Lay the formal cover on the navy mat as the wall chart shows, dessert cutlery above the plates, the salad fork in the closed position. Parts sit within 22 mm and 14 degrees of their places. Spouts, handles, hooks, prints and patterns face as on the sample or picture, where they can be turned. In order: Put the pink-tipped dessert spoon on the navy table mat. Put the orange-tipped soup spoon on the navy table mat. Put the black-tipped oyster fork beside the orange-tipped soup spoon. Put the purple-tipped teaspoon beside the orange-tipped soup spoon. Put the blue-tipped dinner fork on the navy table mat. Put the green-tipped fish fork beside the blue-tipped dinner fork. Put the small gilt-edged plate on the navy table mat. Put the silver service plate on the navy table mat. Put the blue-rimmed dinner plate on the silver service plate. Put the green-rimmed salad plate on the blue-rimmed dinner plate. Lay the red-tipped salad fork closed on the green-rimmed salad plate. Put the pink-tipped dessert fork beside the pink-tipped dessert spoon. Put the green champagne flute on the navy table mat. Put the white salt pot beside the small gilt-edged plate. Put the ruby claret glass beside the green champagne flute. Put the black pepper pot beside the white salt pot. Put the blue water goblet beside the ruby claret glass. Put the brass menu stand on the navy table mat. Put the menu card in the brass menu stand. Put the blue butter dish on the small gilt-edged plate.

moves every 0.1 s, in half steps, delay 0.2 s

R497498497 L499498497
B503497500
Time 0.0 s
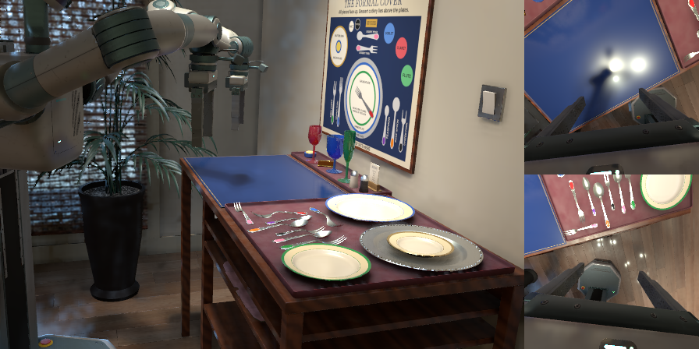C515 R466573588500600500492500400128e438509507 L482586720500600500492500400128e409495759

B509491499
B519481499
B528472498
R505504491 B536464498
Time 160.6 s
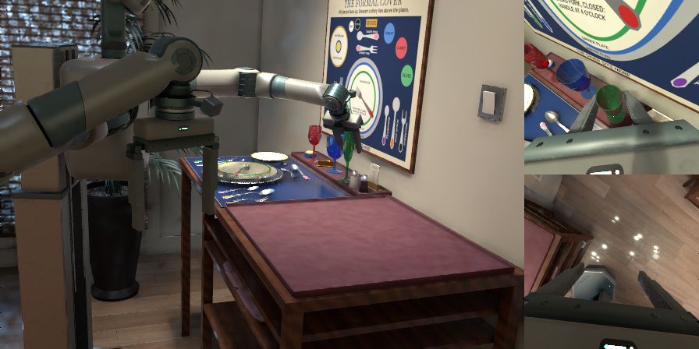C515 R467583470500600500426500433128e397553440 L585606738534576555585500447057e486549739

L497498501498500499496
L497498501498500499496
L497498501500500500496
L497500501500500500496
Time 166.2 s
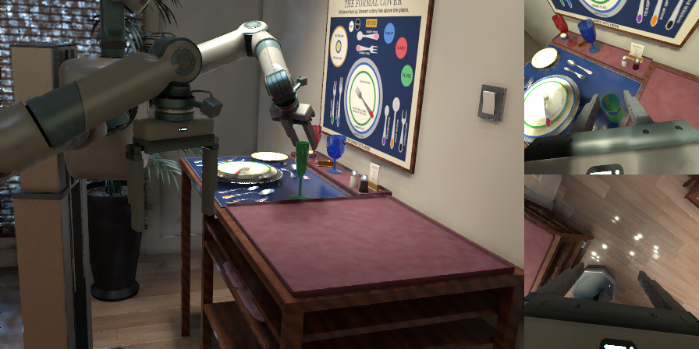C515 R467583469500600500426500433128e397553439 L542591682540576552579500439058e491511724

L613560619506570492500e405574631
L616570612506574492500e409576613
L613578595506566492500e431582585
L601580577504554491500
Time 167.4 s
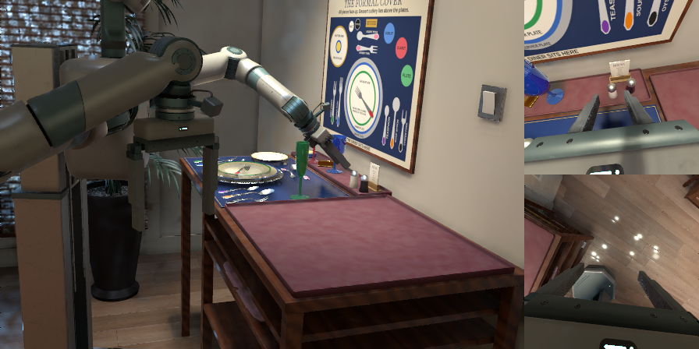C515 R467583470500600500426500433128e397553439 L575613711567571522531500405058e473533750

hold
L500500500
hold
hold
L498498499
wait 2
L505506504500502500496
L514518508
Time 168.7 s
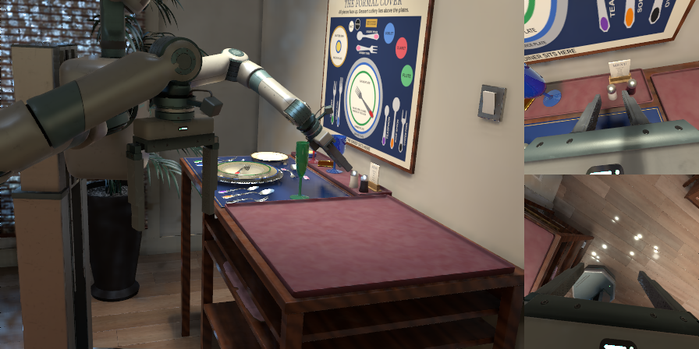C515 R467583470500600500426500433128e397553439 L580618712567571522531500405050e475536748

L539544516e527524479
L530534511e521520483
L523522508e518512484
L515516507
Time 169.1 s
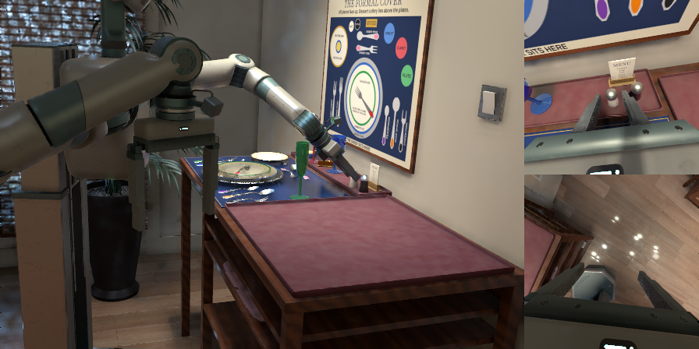C515 R467583470500600500426500433128e397553440 L587626715567571522531500405050e480540745

hold
hold
L499500502
hold
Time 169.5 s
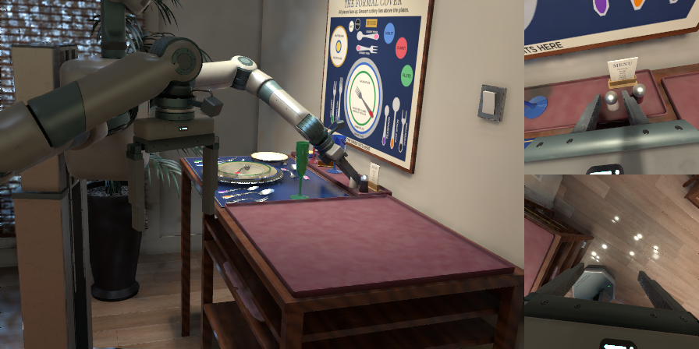C515 R467583470500600500426500433128e397553440 L589628715567571522531500405050e482541744

hold
L499498502500500500460
L499498502500500500460
L499498502500500500462
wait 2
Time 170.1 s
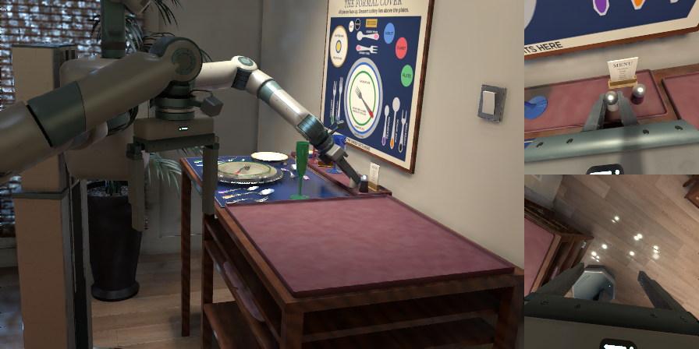C515 R467583470500600500426500433128e397553439 L589629716567571522531500405027e482541743

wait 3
L497490501
L497478501
L490458507498502499500
L479438517498504499500e464482530
L457430537500512500500e430486556
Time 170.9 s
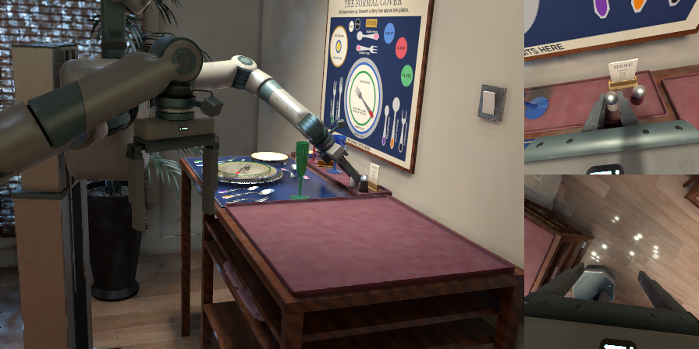C515 R467583470500600500426500433128e397553439 L589626716567571522531500405027e481540744

L431434561500522500500
L407452583500536500500
L393470594498548499500
L393484594498552499500
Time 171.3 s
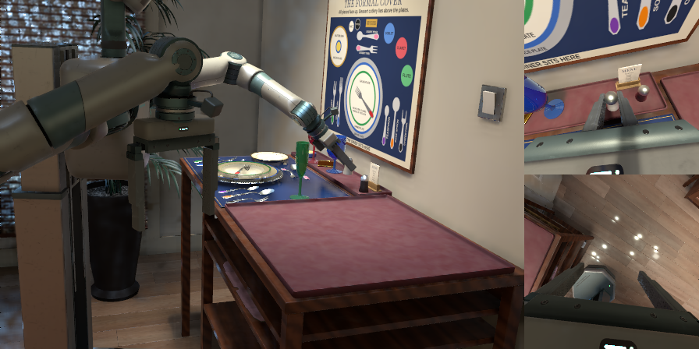C515 R467583470500600500426500433128e396553440 L580616723569571515521501402027e466538755

L408494586498548499500
L427496574500542500500
L438498569501538498500
L445498567501536498500
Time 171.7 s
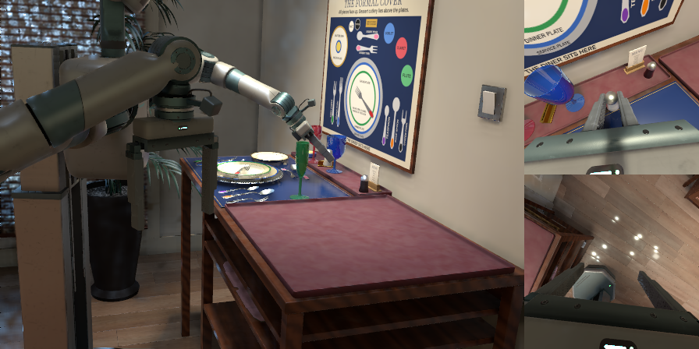C515 R467583470500600500426500433128e397553440 L565615738570571496495500400027e442539767

L449498569501534498500e427530520
L453496571501534498500e442536516
L454496572500534500500e453534512
Re502500501 L456496577500536500500e466532507
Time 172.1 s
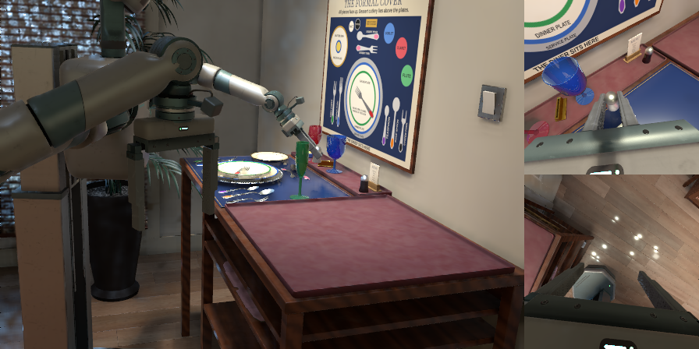C515 R467583470500600500426500433128e397553439 L557615749568571483476500403027e430544770

Re502500501 L459496585500540500500e483528503
Re502500501 L458498593501542498500e500524500
Re502500501 L459500600499544497500e521522497
L460506607499544497500
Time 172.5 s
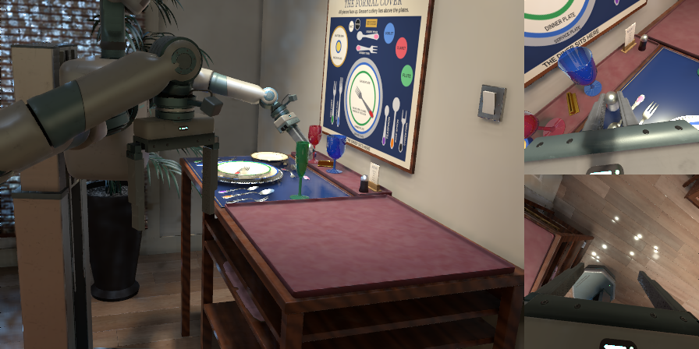C515 R467583470500600500426500433128e397553439 L551615760564572472460500409027e426547771

L462516608499540497500
L465534601501532498500
L471548583501524498500
L479556556
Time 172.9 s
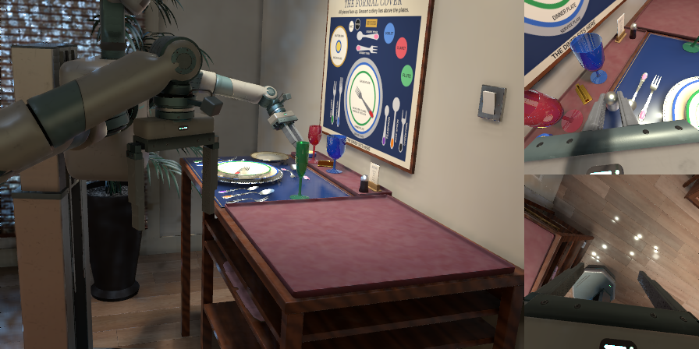C515 R467583470500600500426500433128e397553439 L544618779555571456438499422027e434552769

L488554532
L494544513503502499500e522534490
L496530505
L497516501
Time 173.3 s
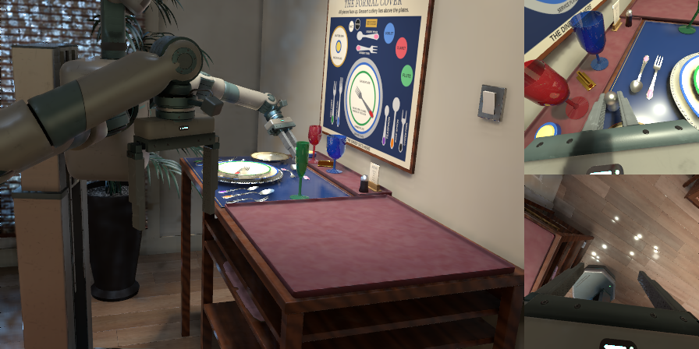C515 R467583470500600500426500433128e397553439 L542627786552571452433499426027e442557767

hold
hold
L498498499
hold
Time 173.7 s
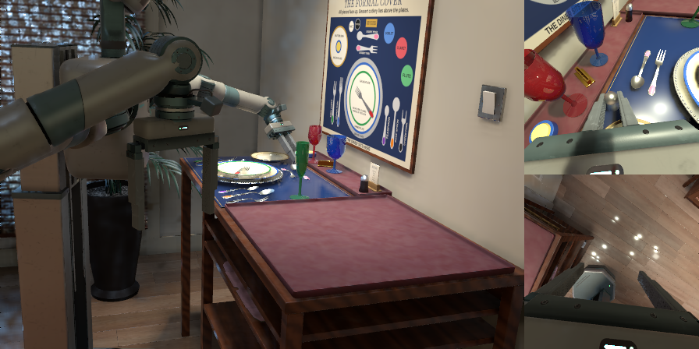C515 R467583470500600500426500433128e396552440 L542629787552571453433500426027e443559766

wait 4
L497496497
hold
hold
hold
L498498499500500500516
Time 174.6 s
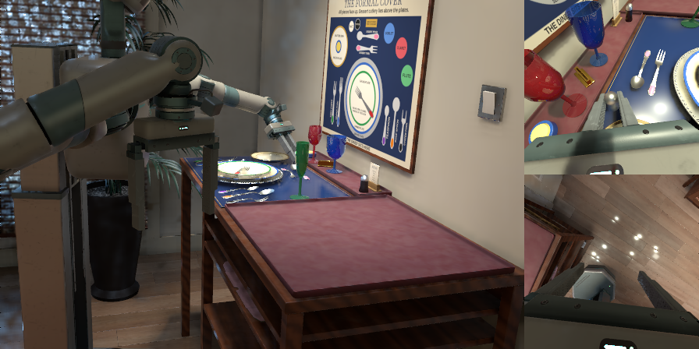C515 R467583470500600500426500433128e396552440 L542629786553571453433500426027e442559767

hold
hold
hold
hold
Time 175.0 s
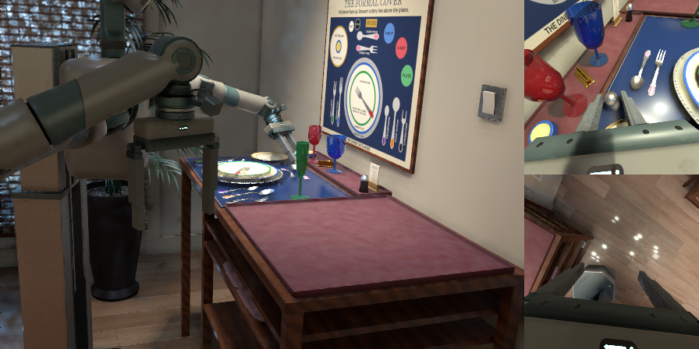C515 R467583470500600500426500433128e396552440 L542629786552571453433500426043e442559767

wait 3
L498496499
L495488502
L490474508
L479452517498498499500
L472430529499494497500
L473408540494478493500
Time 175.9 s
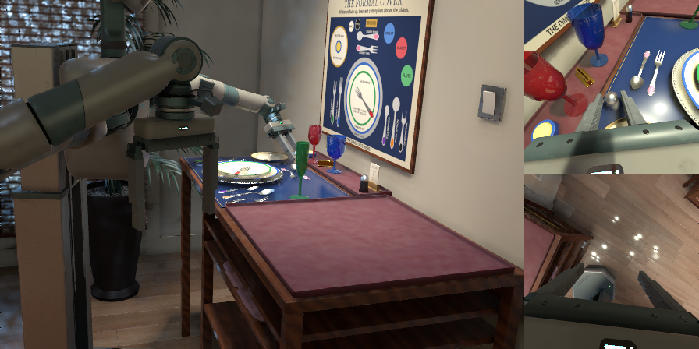C515 R467583470500600500426500433128e396552440 L541626788553571453433500425043e441558767

L478394554492460488500
L489386568490444484500
L500384577489436480500
L516396575491440481500
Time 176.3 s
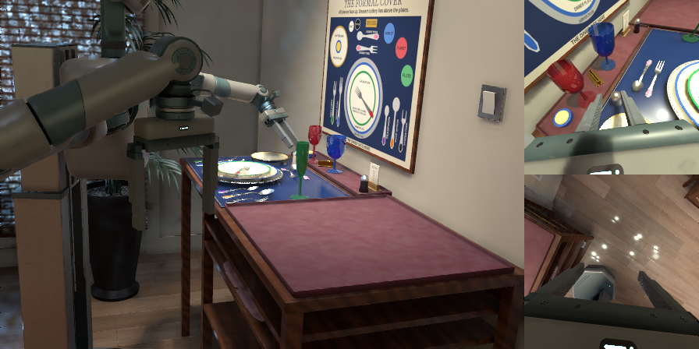C515 R467583470500600500426500433128e396552440 L537613794561568459444500417043e432554770

L527416565493450481500
L537448545495464487500
L539476526497478492500
L528494511
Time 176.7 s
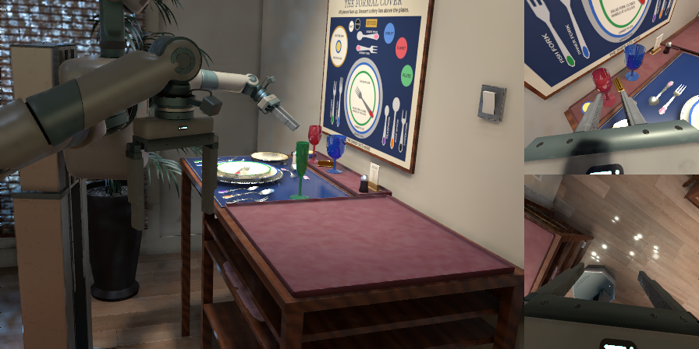C515 R467583470500600500426500433128e397552439 L541597806578559479474500403043e419550772

L516500503
hold
hold
hold
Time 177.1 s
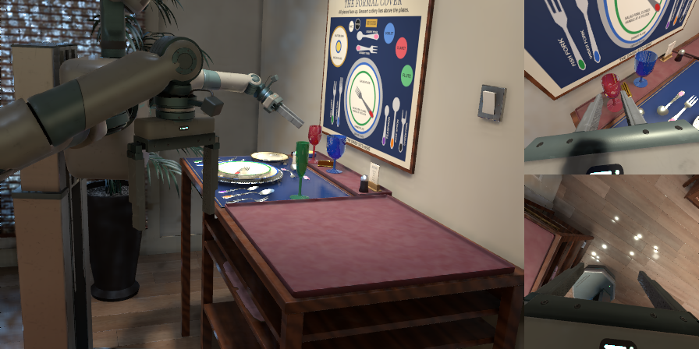C515 R467583470500600500426500433128e397552439 L545597808580558482479500402043e421550772

hold
L498498499500500500533
hold
hold
hold
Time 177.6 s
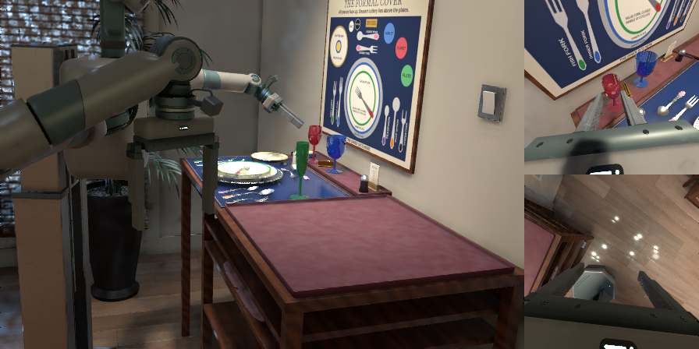C515 R467583470500600500426500433128e397552439 L545597808580558483479500402067e421550772

hold
L508504497
L520512494
L545528488
L567544482
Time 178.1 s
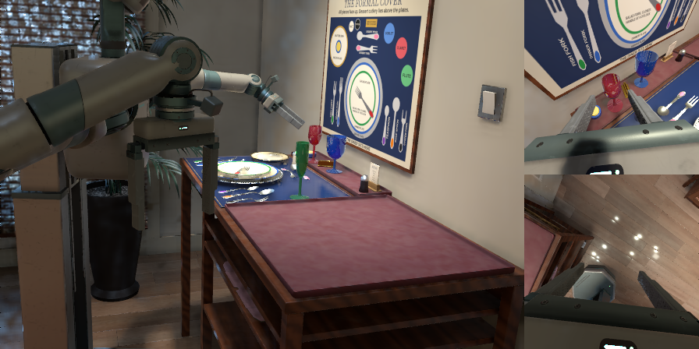C515 R467583470500600500426500433128e397552439 L546598808580557483479500402076e422550772

L579554481e585520482
L581556482
L568548485
L554538487
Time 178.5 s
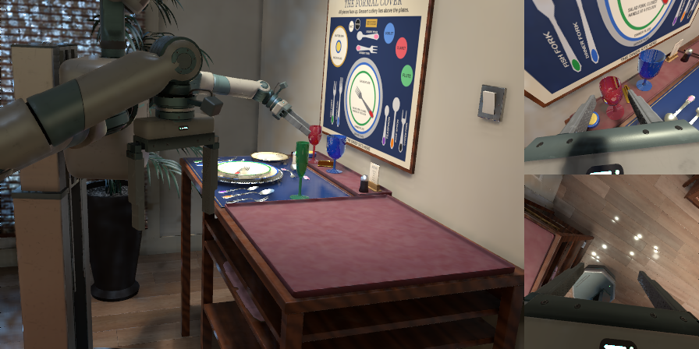C515 R467583470500600500426500433128e397552439 L555605806580558482479499402076e431553770

L539526491
L527518493
hold
hold
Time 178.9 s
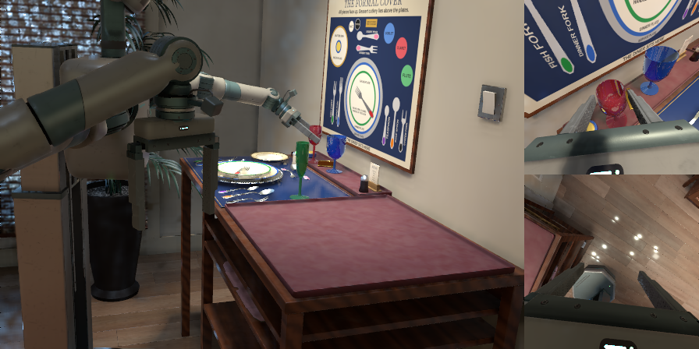C515 R467583470500600500426500433128e396552440 L565611804580557482479500402076e443557766

hold
hold
L499498497500500500496
hold
L498498499500500500496
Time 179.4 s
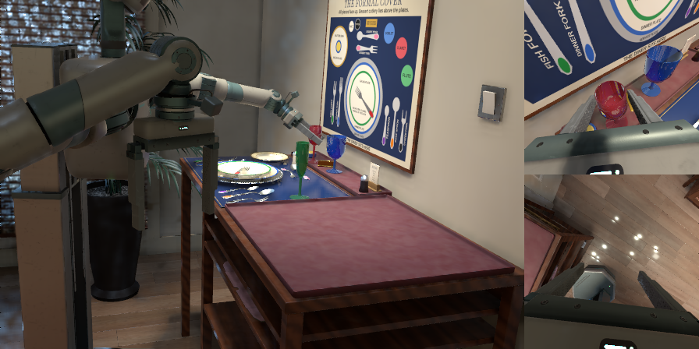C515 R467583470500600500426500433128e396552440 L566612804580557483479500402076e444557766

hold
L498496499501500498496
hold
L498498499500500500496
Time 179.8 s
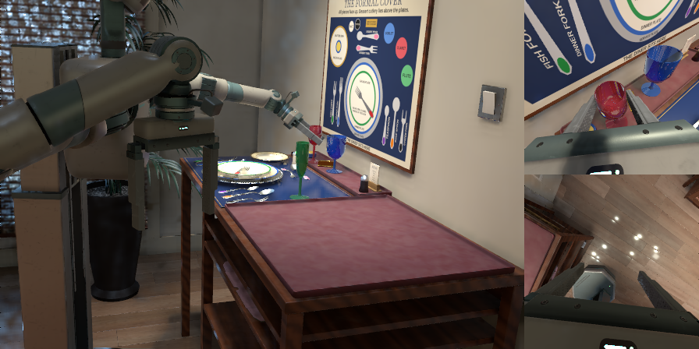C515 R467583470500600500426500433128e396552440 L566612803580558483479500402064e444557766

hold
L498498499500500500496
hold
L498498499500500500496
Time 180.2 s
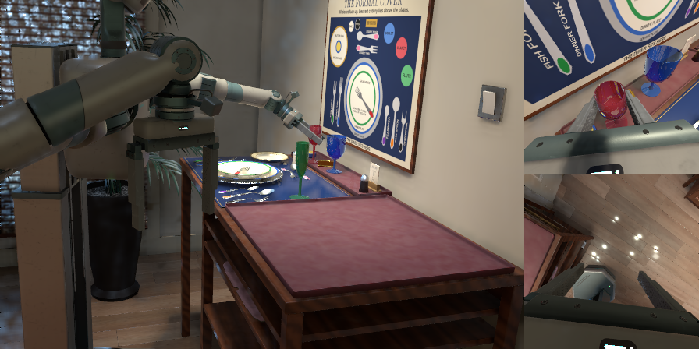C515 R467583470500600500426500433128e396552440 L566612803580557483479500402057e444557766

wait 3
L498486499
L496474498
L496448494
L493426486
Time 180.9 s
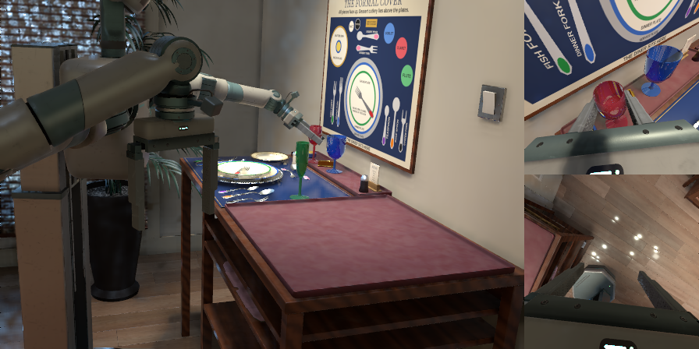C515 R467583470500600500426500433128e396552440 L566612803580558483479500402058e444557766

L488410464
L479408440501502498500
L472422408501504498500
L464442385501506498500
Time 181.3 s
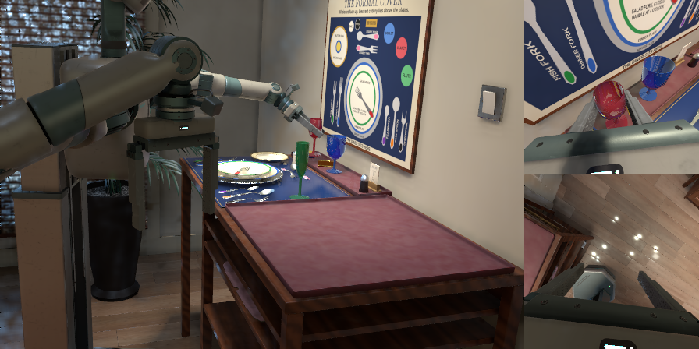C515 R467583470500600500426500433128e396552440 L565601801580558483479500402058e437552769

L461464368498508499500
L458482360498508499500
L460496356498508499500
L462504355498510499500
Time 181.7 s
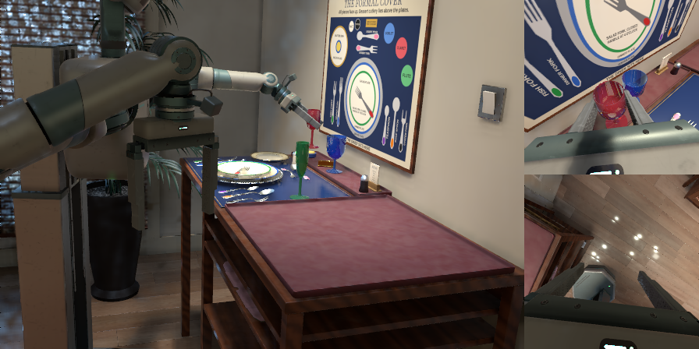C515 R467583470500600500426500433128e396552440 L560593783580557481477500403058e424549772

L468506354500510500500
L473508352500510500500
L482506351500508500500
L486506351498508499500
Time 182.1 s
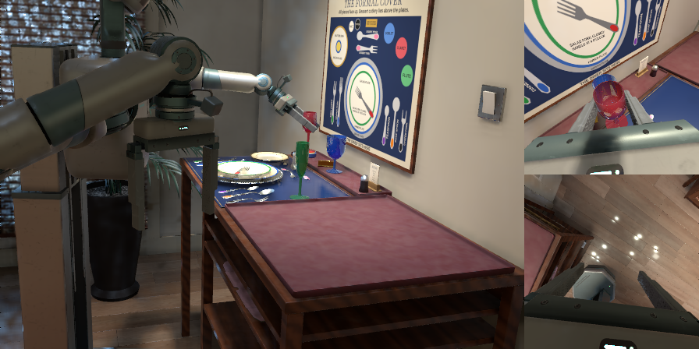C515 R467583470500600500426500433128e397552439 L555593761579557478473500404058e416549772

L495506353498508499500
L500508351498510499500
L508508352
L512508354499508502500e567502493
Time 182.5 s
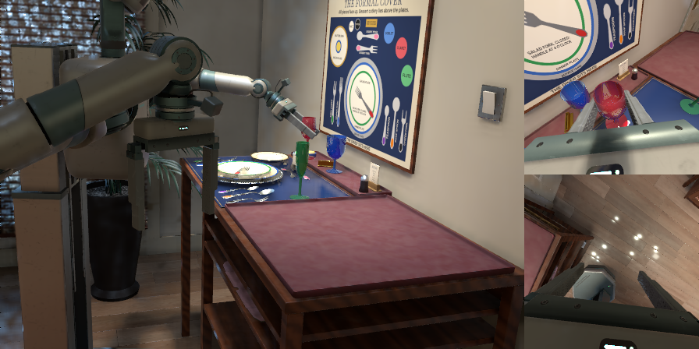C515 R467583470500600500426500433128e397552439 L553595737578557475469500405058e418549772

Re504506500 L516512354499508502500e580502488
L519516357500508500500e584506483
L518530363500506500500e588512481
L517540376
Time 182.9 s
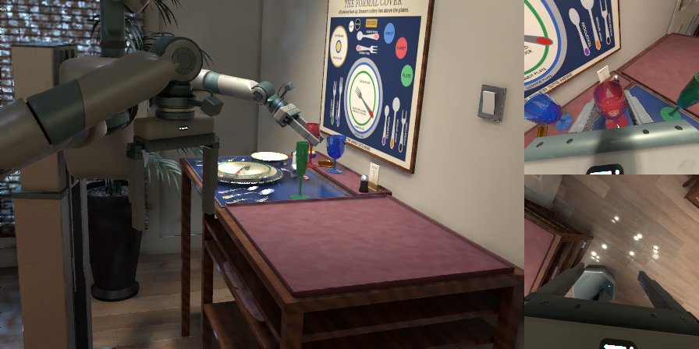C515 R467583470500600500426500433128e397553440 L556597714577558471465500406058e430550770

L512550400498504499500
L507554431
L503552460
L499544482
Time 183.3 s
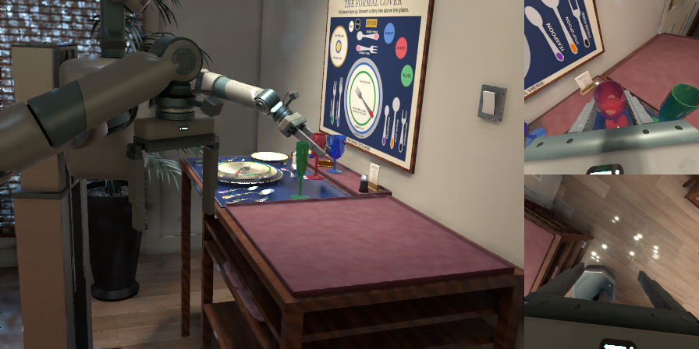C515 R467583470500600500426500433128e397553439 L559604695576558470463500407058e442553767

L498534495
L498524499
hold
hold
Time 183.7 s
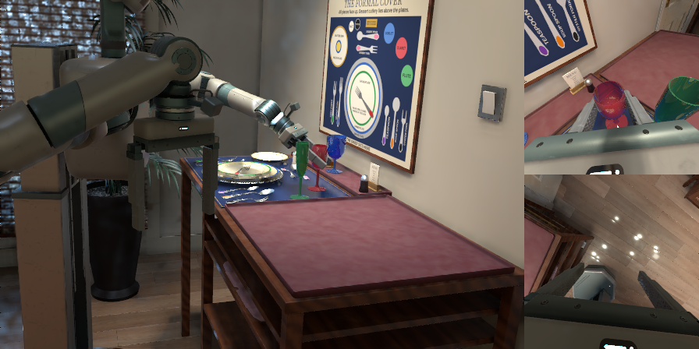C515 R467583470500600500426500433128e397553439 L559611692576557469462500407058e444556766

hold
hold
L497498501500500500514
hold
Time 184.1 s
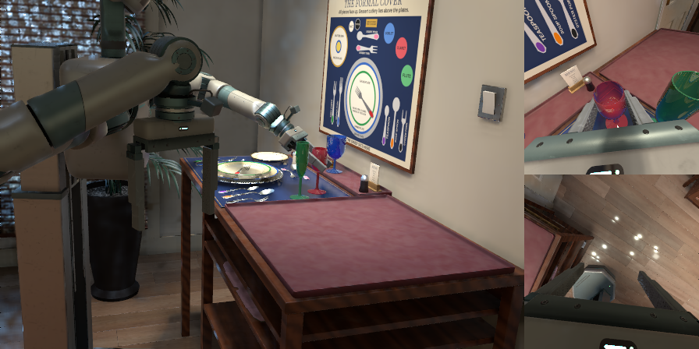C515 R467583470500600500426500433128e397553439 L559612692576557469462500407058e444557766

hold
hold
hold
hold
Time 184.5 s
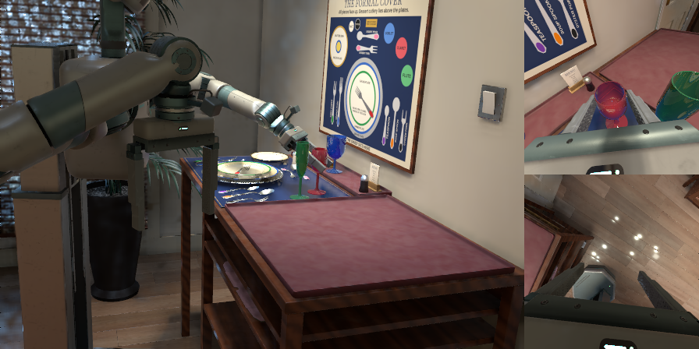C515 R467583470500600500426500433128e397553439 L559612692576557469462500407072e444557766

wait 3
L490488502
L480474506
L463448514
L453430521502498501500
L465420519503492503500
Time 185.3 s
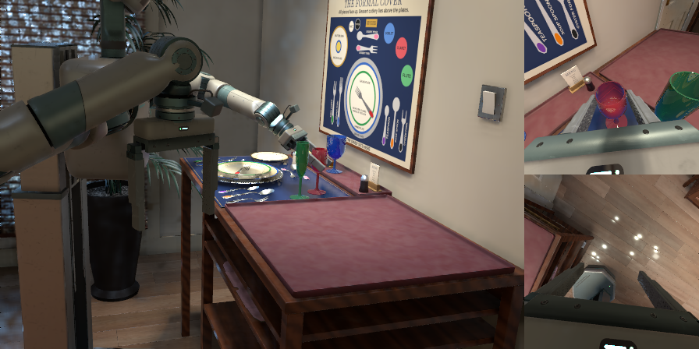C515 R467583470500600500426500433128e397553439 L557610692576557469462500407072e441555767

L489424515503482508500
L525440507503466517500e566472480
L557458500506450525500
L579474494506436531500
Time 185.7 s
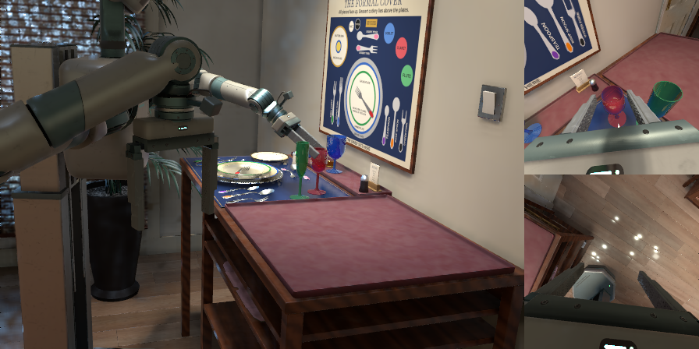C515 R467583470500600500426500433128e397553439 L553598695576559474468500405072e440551768

L589484492504428535500
L589496492501424538500
L587506491496422538500
L584522494492422536500
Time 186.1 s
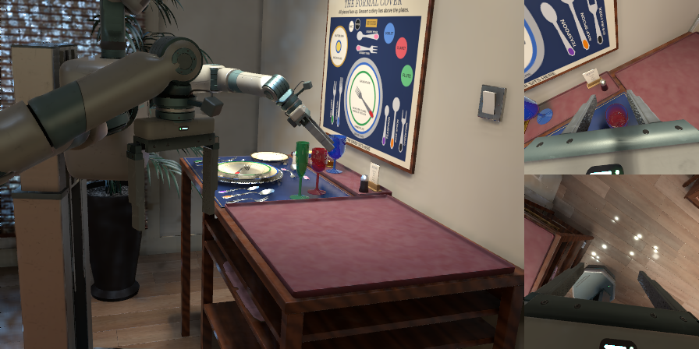C515 R467583470500600500426500433128e397553439 L566595695569572500500499400072e466547756

L580536497491424535500
L571556504488432532500e612504384
L559568509488442525500
L544566515490458517500
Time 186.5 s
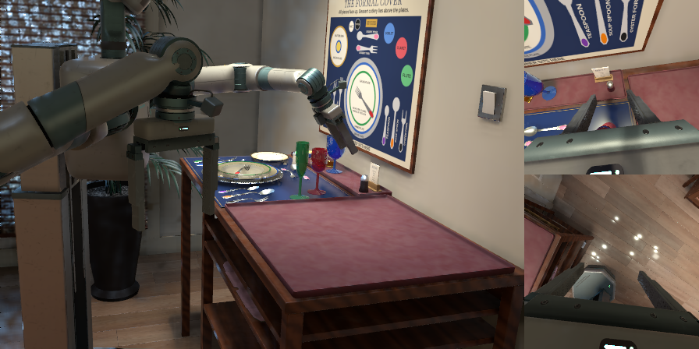C515 R467583470500600500426500433128e397553439 L579598694548585521541499409072e488545737

L528556515
L515536511497488503500
L506518507
hold
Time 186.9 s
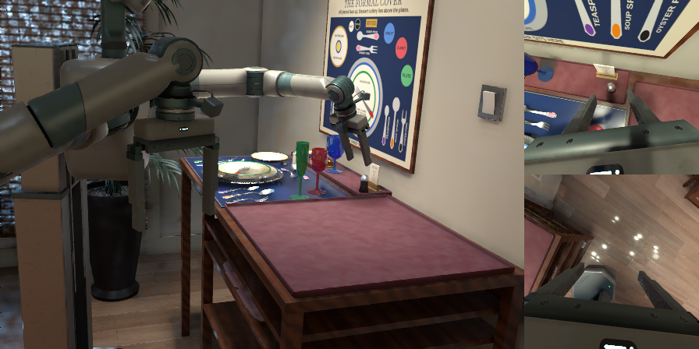C515 R467583470500600500426500433128e397553440 L587608695533591526561500420072e495548728

hold
L499500502
hold
hold
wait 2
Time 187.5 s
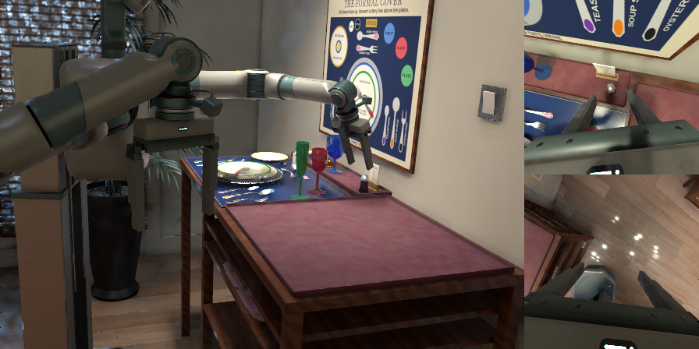C515 R467583470500600500426500433128e397553440 L587610696533591526562500421072e496549728

L498500504
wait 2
L501508507500500500496
L506522511
L514546517500500500496
L523566522
L526574525500500500496
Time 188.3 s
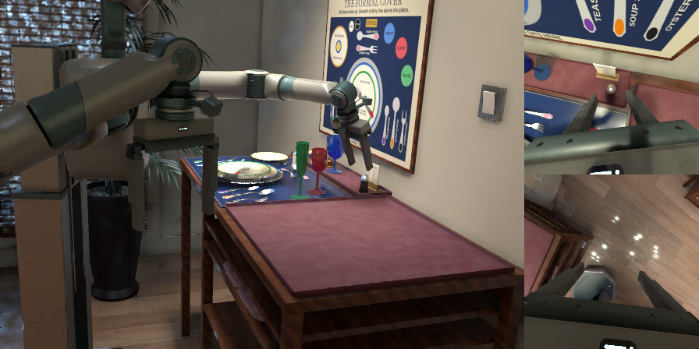C515 R467583470500600500426500433128e397553440 L588612697533591526562500421063e496551728

L525570522e510532483
L520558520501500498496
L515544516
L510532511501500498496
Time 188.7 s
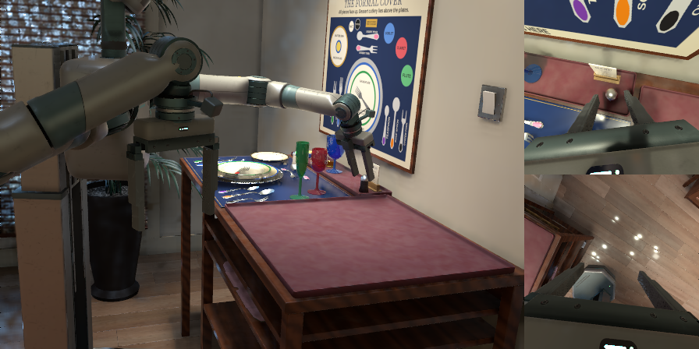C515 R467583470500600500426500433128e397553440 L592624700533591526562500421055e497556726

L507522508
L504512506
hold
hold
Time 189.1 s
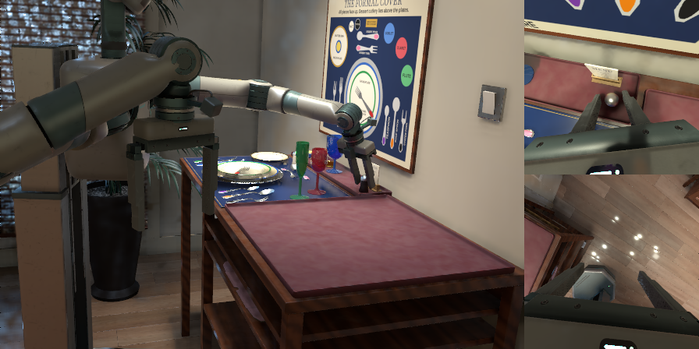C515 R467583470500600500426500433128e397553439 L594629702533591526562500421051e497558725

hold
hold
L497498501500500500460
L497498501500500500460
L497498501500500500460
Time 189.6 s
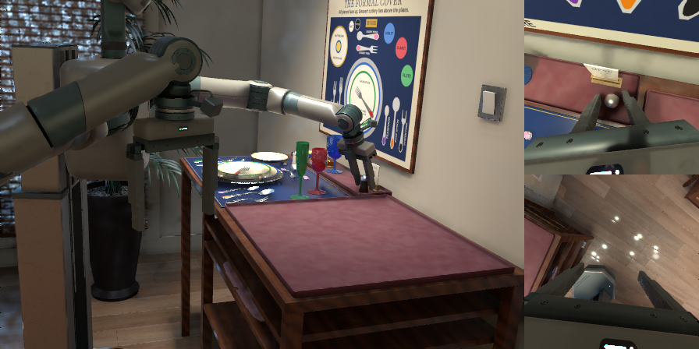C515 R467583470500600500426500433128e397553439 L595629702533590526562500421051e497559725

L497498501498500499490
L497498501498500499490
L499498502500500500490
hold
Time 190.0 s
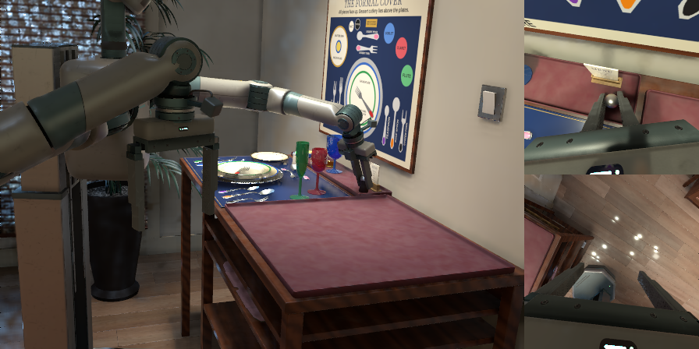C515 R467583470500600500426500433128e397553439 L594629702533590526562500421028e497559725

hold
L497496501
L497484501
L495468506
